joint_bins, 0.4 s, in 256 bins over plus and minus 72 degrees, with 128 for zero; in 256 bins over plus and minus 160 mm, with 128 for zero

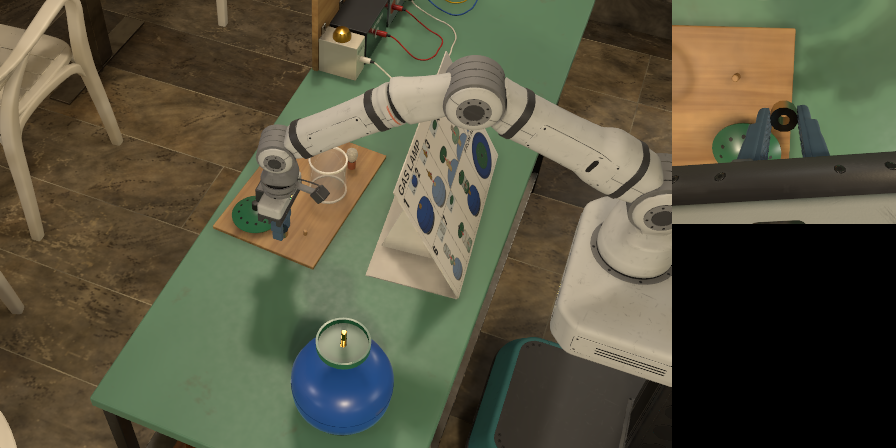R joints -15 56 67 0 56 14, 721 175 81, 1 0 -100, -2 100 0, 25. Torso joints 493. Base. Camera 227 1174 1414, 23 -60 -76, -93 -37 1

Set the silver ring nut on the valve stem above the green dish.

119 116 135 128 133 128 39 128 128 128 128
